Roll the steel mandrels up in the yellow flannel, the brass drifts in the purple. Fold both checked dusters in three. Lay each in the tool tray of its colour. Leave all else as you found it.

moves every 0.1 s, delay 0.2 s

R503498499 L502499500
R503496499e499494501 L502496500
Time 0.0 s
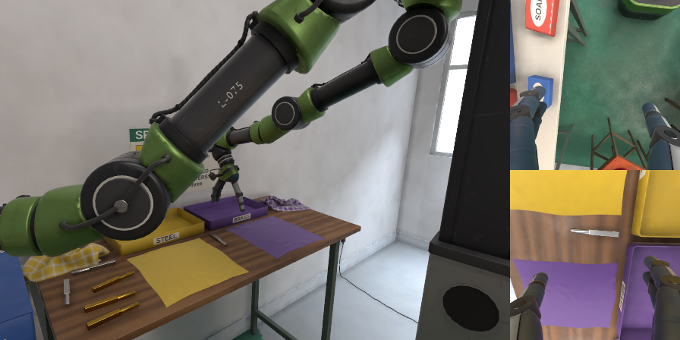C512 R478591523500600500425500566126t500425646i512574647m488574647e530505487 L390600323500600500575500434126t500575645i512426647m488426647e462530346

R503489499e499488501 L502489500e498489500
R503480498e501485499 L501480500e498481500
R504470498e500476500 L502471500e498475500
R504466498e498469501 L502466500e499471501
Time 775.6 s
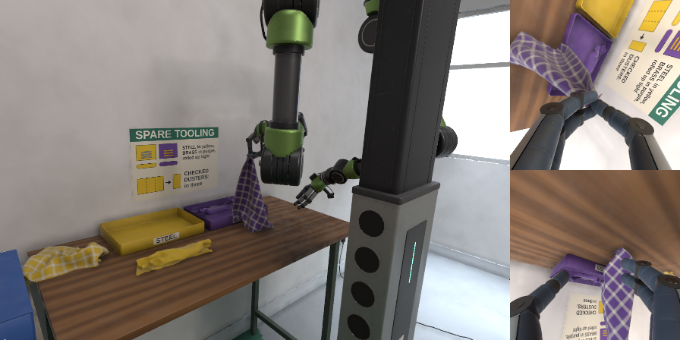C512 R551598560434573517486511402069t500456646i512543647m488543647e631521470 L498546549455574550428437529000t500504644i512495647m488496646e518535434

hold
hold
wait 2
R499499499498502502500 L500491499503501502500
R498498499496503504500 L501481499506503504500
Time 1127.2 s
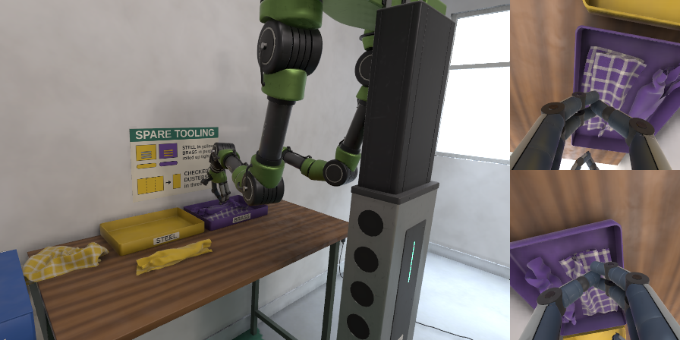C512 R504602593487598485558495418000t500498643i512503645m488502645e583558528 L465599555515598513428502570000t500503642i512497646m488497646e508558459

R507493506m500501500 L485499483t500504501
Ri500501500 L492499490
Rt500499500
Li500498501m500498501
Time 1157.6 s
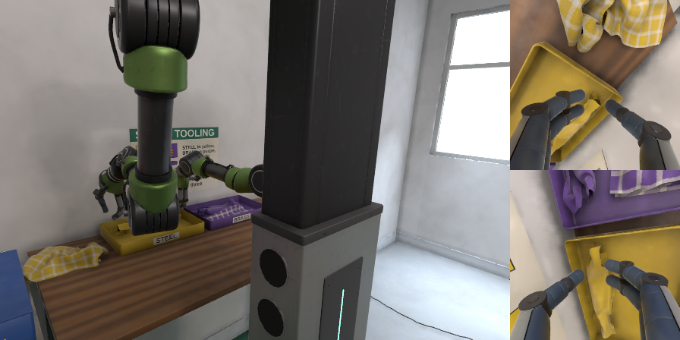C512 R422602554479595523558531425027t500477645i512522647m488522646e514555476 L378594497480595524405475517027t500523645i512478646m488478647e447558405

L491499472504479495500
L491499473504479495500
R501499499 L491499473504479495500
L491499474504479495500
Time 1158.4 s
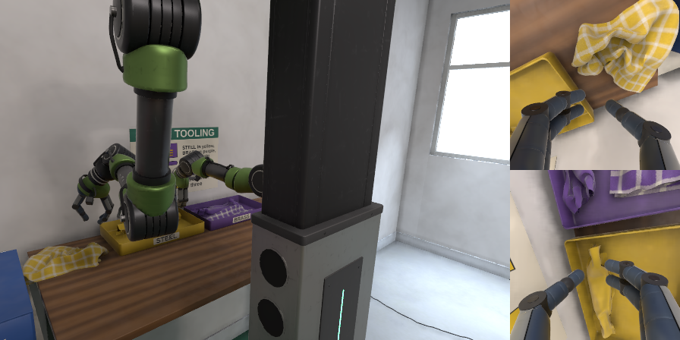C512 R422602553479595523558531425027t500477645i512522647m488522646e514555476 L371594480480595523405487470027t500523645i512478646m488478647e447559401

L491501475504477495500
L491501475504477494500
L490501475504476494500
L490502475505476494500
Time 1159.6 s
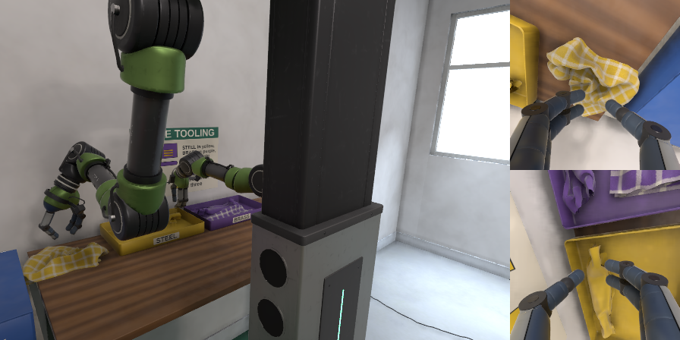C512 R422602553479595523558531425027t500477645i512522647m488522646e514555476 L360597457481596521456511411027t500523645i512478646m488478647e440557402

L490504482503480495500
L493503487503484496500
L495502490502489497500
L498501494501493498500
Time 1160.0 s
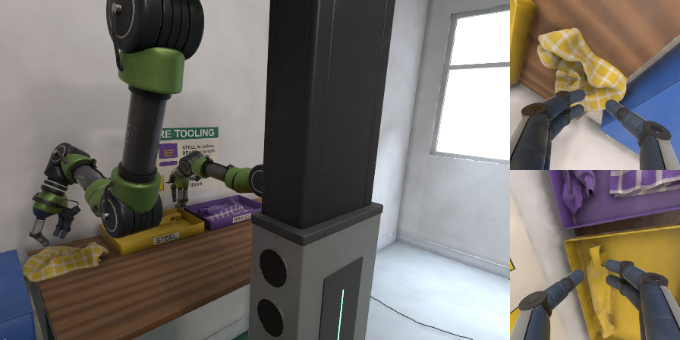C512 R422602553479595523558531425027t500477645i512522647m488522646e514555476 L357598452482596521478517404027t500523645i512478646m488478647e436556402

hold
L501500499500499500500
hold
L501499500
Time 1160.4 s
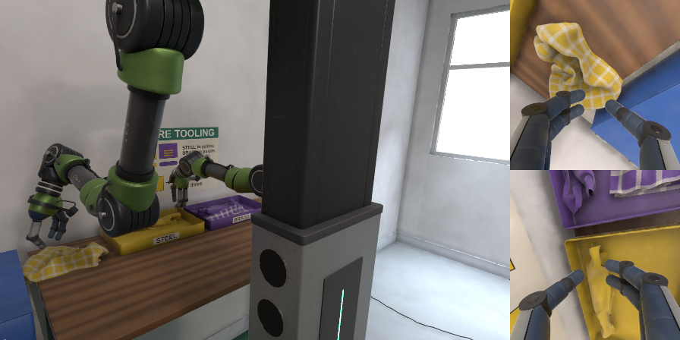C512 R422602553479595523558531425027t500477645i512522647m488522646e514555476 L356599450482596521484518403027t500523645i512478646m488478647e435556402

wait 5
L501501499500497499500t500502500i500498500m500498500
L499503499500494499500
L497507499500489497500t500502500i500498500
L496511498500486497500
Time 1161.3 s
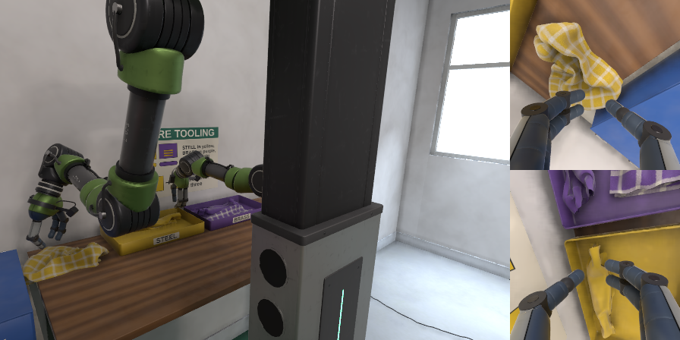C512 R422602553479595523558531425027t500477645i512522647m488522646e514555476 L356599450482596520487518403030t500524645i512477646m488477647e435556402

L496515498501484496500
L496517498501483497500
L496519498501483497500
L497519498500484497500
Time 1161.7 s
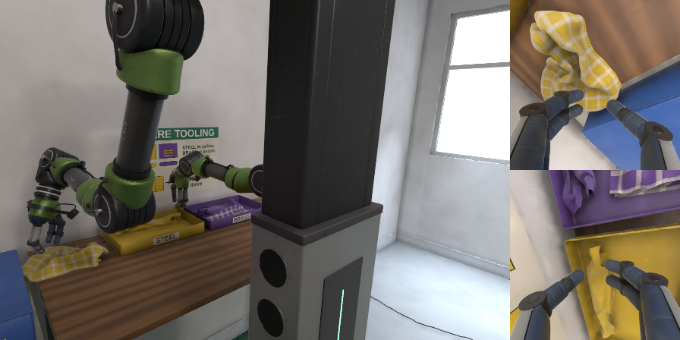C512 R422602553479595523558531425027t500477645i512522647m488522646e514555476 L354604450482597518503519402032t500525645i512476647m488476647e432555404

L497521497500485495500
L498522498499486495500
L498523498498486494500
L499525499497486493500
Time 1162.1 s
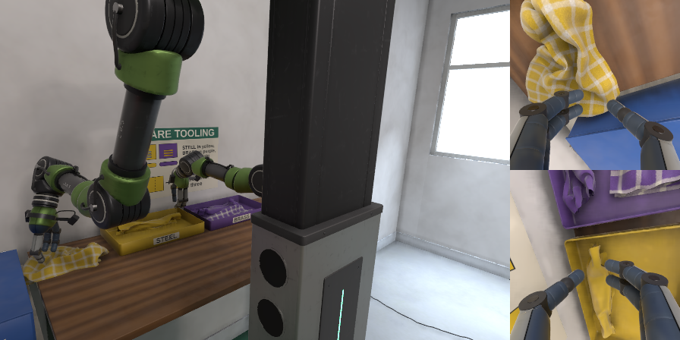C512 R422602553479595523558531425027t500477645i512522647m488522646e514555476 L353610449484598515521518404032t500525645i512476647m488476647e428553406

L498524499495488492500
L499522499493490490500
L499518500492492489500
L500513500492494490500
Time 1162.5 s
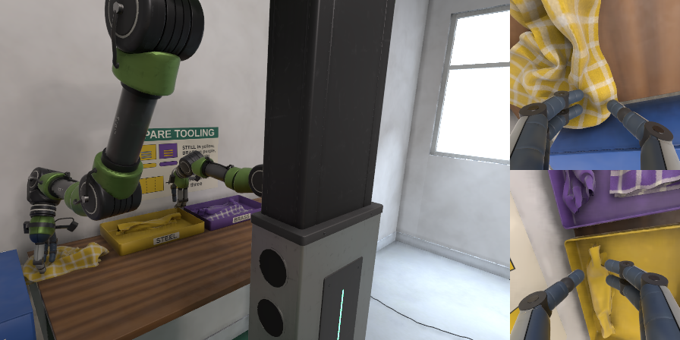C512 R422602553479595523558531425027t500477645i512522647m488522646e514555476 L352619449491599508535511407032t500525645i512476647m488476647e421549411

L501507500494497493500
L501502499497499496500
L502500499
hold
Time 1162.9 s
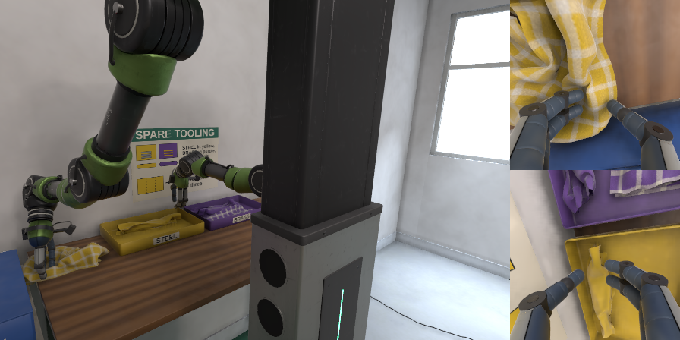C512 R422602553479595523558531425027t500477645i512522647m488522646e514555476 L352622449499600500540500408031t500525645i512476646m488476647e413542416

hold
hold
hold
hold
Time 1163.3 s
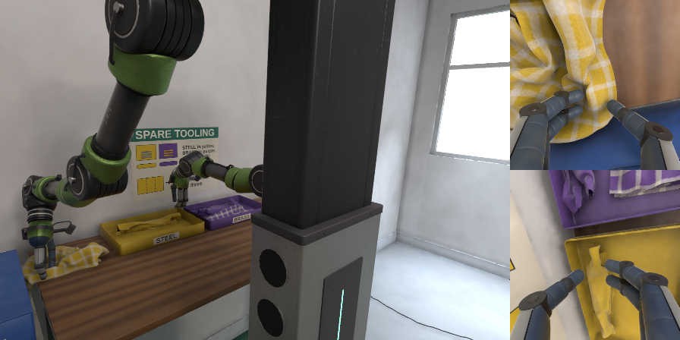C512 R422602553479595523558531425027t500477645i512522647m488522646e514555476 L352622449500600500540500408031t500525645i512476646m488476647e413542416

Lt500501500m500500499
Lt500496500i500505500m500506500
Lm500505500
Lt500496500i500505500
Lt500496500i500505500m500505500
Lt500496500i500505500m500505500
Lt500496500i500505500m500505500
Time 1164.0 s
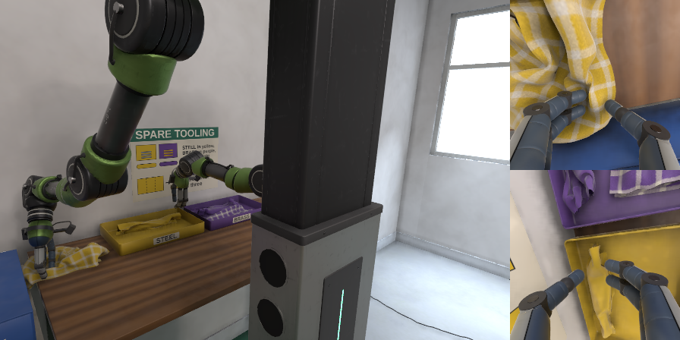C512 R422602553479595523558531425027t500477645i512522647m488522646e514555476 L352622449500600500540500408023t500521645i512481646m488481647e413542416

Lt500496500i500505500m500505500
Lt500496500i500505500m500505500
Lt500496500i500505500m500505500
Lt500496500i500505500m500505500
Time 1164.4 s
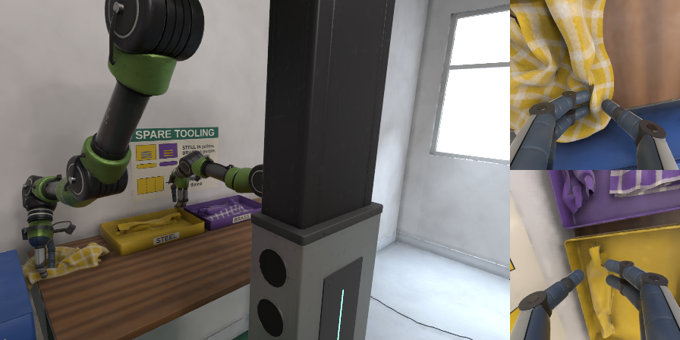C512 R422602553479595523558531425027t500477645i512522647m488522646e514555476 L352622449500600500540500408013t500516645i512487647m488486647e413542416

Lt500496500i500505500m500506500
Lt500495500i500506500m500506500
Lt500499500i500506500m500503499
Li500506500
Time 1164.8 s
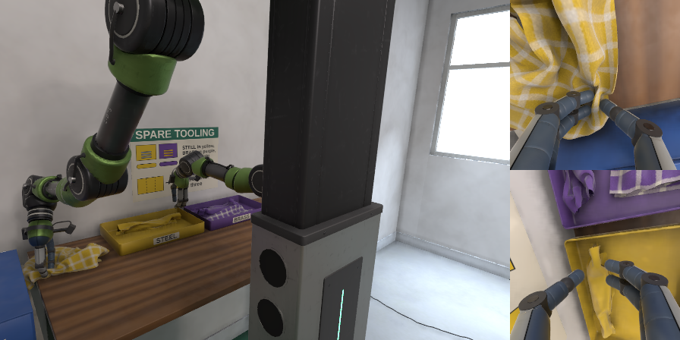C512 R422602553479595523558531425027t500477645i512522647m488522646e514555476 L352622449500600500540500408007t500514646i512491647m488489648e413542416

Lt500498499i500502499m500503499
Lt500489496i500507496m500509497
Lt500481491i500514492m500516493
Lt500475486i500519489m500521489
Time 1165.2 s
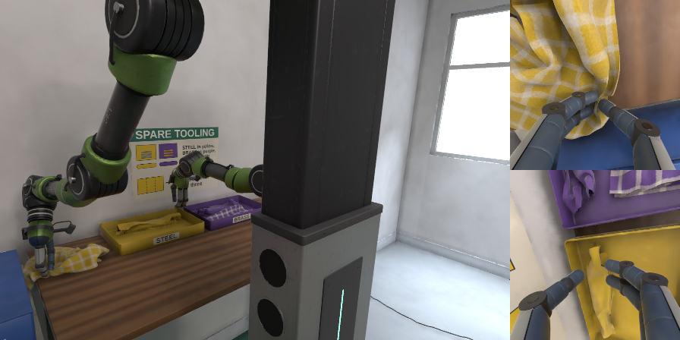C512 R422602553479595523558531425027t500477645i512522647m488522646e514555476 L352622449500600500540500408002t500512645i512496647m488492647e413542416

hold
hold
Lm500519490
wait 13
R501497500 L501498500
R501492500e498492501 L501492500e498490502
R501484500e498483501 L501484500e497482502
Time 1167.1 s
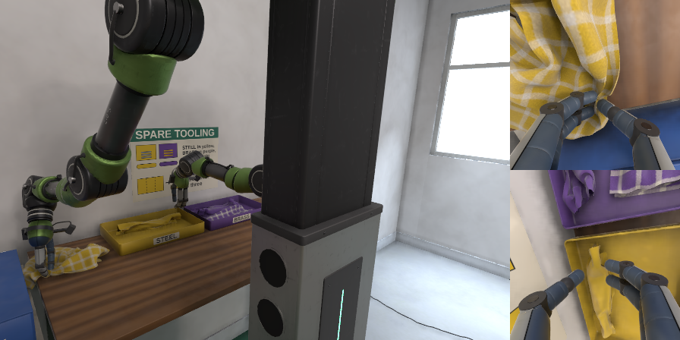C512 R422602553479595523558531425027t500477645i512522647m488522646e514555476 L352622449500600500540500408000t500511645i512495647m488493646e413542416

R501474499e498475501 L501474499e498474501
R501467499e498471501 L501466499e499471501
R501465499e498470501 L502465499e499470500
R501466499e498470502 L502466499e499470501
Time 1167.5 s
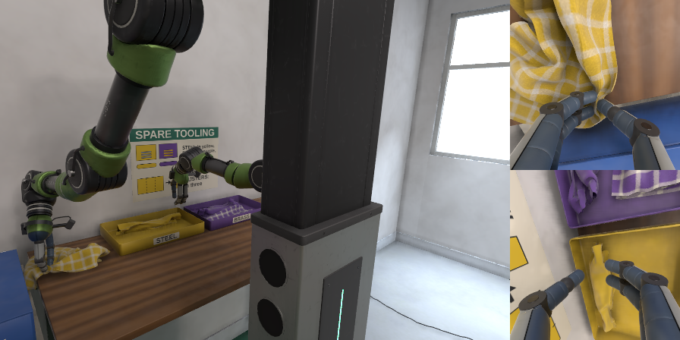C512 R422594553479595523558531425027t500477645i512522647m488522646e514549476 L352614449500600500540500408000t500511645i512494647m488494646e413536416

R501469500e498470502 L502469499e498469501
R501470500e498470502 L501470500e498469502
R501471500e498470502 L501471500e497469502
R502471500e498471501 L501471500e497469502
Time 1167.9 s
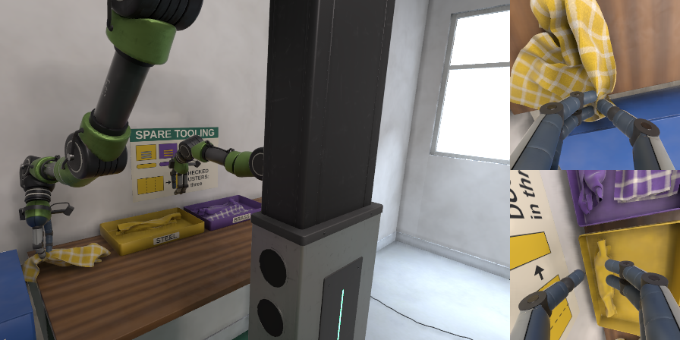C512 R422585553479595523558531425027t500477645i512522647m488522646e514540476 L352605449500600500540500408000t500511645i512494647m488494646e413527416

R502474499e498471501 L501474499e497469502
R502481499e498474501 L501480499e496471503
hold
hold
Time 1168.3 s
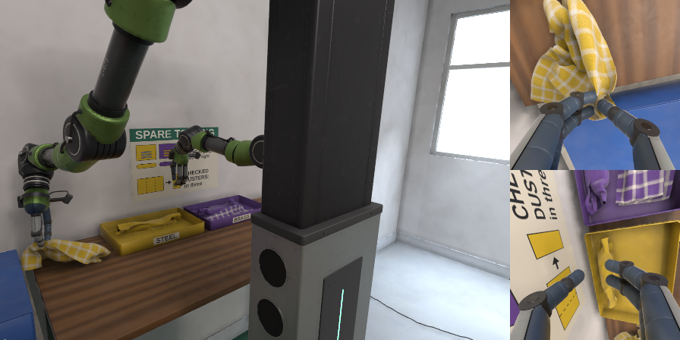C512 R422576553479595523558531425027t500477645i512522647m488522646e514531476 L352597449500600500540500408000t500511645i512494647m488494646e413518416

hold
hold
hold
hold
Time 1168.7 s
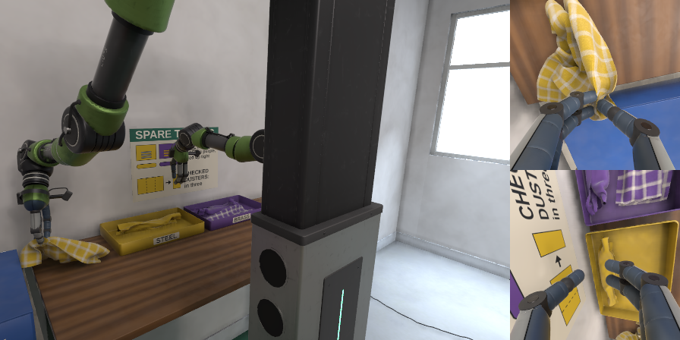C512 R422576553479595523558531425027t500477645i512522647m488522646e514529476 L352596449500600500540500408000t500511645i512494647m488494646e413516416

hold
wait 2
R503499498t500497500i500504500m500504500 L503494499504501505500
R505499496499500500500t500489500i500511500m500511500 L504487498508503511500
R508499493498500501500 L507477496512507515500
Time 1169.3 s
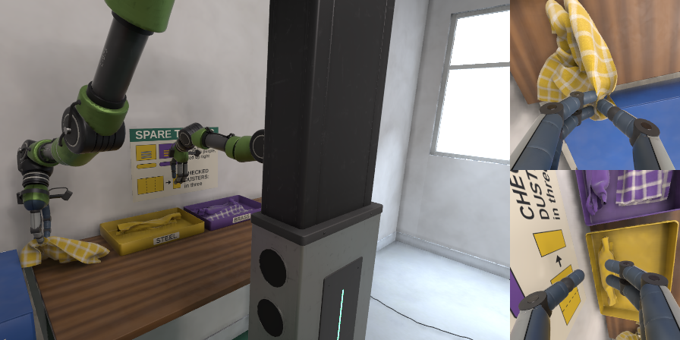C512 R422576553479595523558531425027t500477645i512522647m488522646e514529476 L352596449500600500540500408000t500511645i512494647m488494646e414517416

R510499490497500501500 L509469495514509516500
R512499489497500502500 L510465495513511516500
R513499489497501502500 L510464495512512515500
R512499489497501502500 L509465496510513514500
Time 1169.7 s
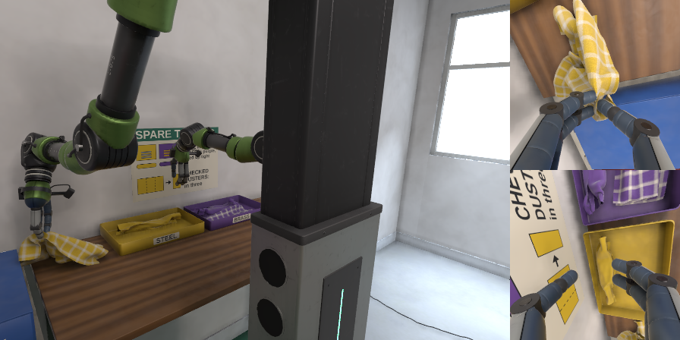C512 R424576551479595521558530424048t500467645i512532647m488532647e517530475 L353590448486598514532518407000t500511645i512494647m488494646e428527405

R512500489497501501500 L509466496509514513500
R511500489497500501500 L510467496507514513500
R512500489497500501500 L511468496506515513500
R513499489497500501500 L512468497504515513500
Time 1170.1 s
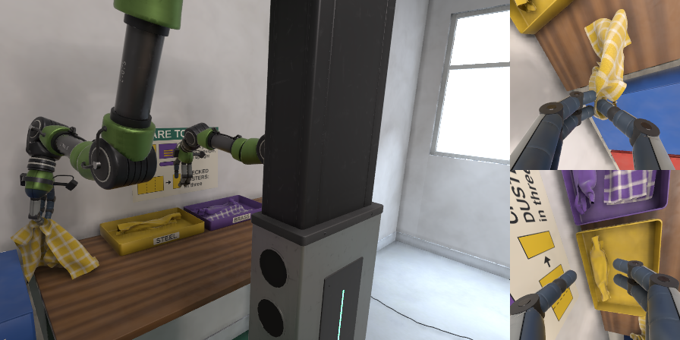C512 R427576547477596518557528423049t500466645i512533647m488533647e520531472 L356577447473592529513533407000t500510644i512494647m488493646e438532398

R513499489497500501500 L513469497501516512500
R513499489497500502500 L513469497499516512500
R512500489497500502500 L514470497497517512500
R512499489497500502500 L515470498496518513500
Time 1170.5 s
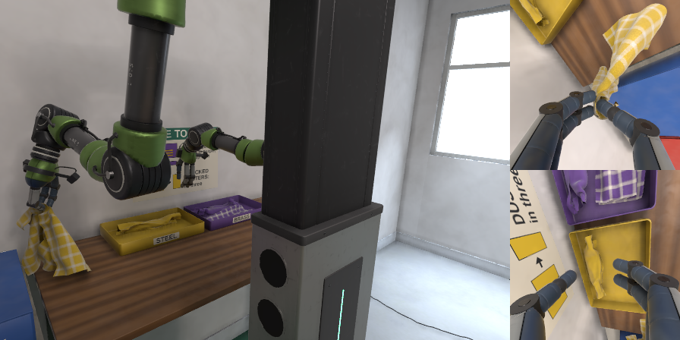C512 R431576544476596515556527422049t500466645i512533647m488533647e524533470 L359569447468587536495537407000t500510644i512494647m488493646e447534392

R512499488497501501500 L516470499495519513500
R512499488497501501500 L517470499495520513500
R512499488497501501500 L518471499494521513500
R512499488497500501500 L518472500493521513500
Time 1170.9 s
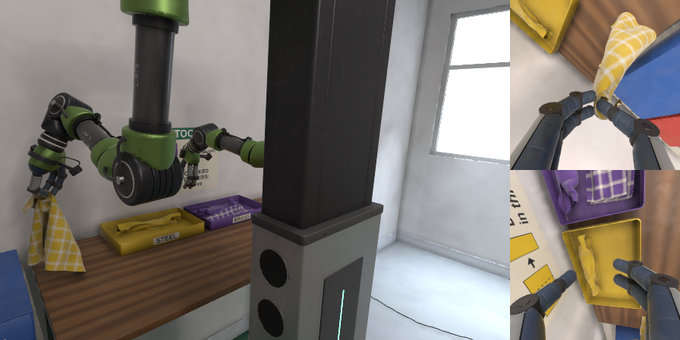C512 R434576540474596512556525421049t500466645i512533647m488533647e528534467 L363559446463584540472531409000t500510644i512494647m488493646e453535388

R512499489497500502500 L519474500492521513500
R512500489497500502500 L519476502492521512500
R512500489497500502500 L518479502492520512500
R512499488497500501500 L518482503492520511500
